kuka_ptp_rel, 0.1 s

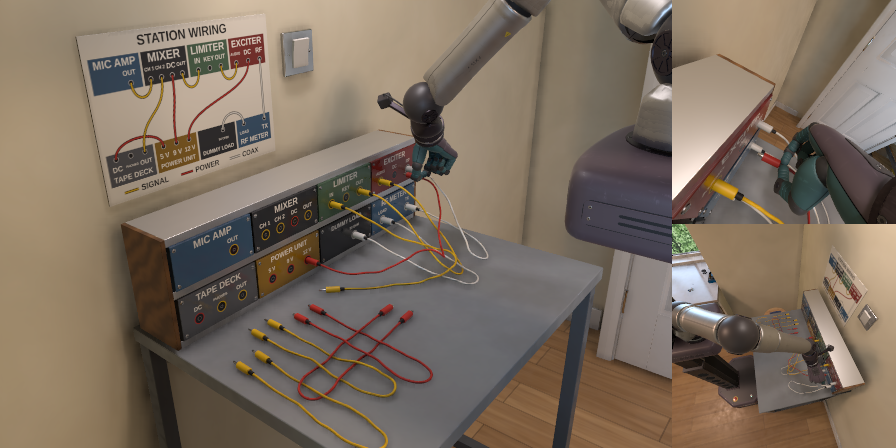R joints 40 71 31 82 79 -48 -36, 610 -272 134, 24 4 -97, 3 -100 -4, 0, tips 18 38 107, 19 53 108, 6 46 63, -10 43 55, -22 42 51. Torso joints 850. Base. Camera -76 785 594, 61 -68 -41, -76 -65 -3

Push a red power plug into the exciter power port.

PTP_REL {A1 -0.10, A2 0.11, A3 -0.02, A4 -0.23, A5 0.09, A6 0.01, A7 -0.10}
GRIP(0.3)
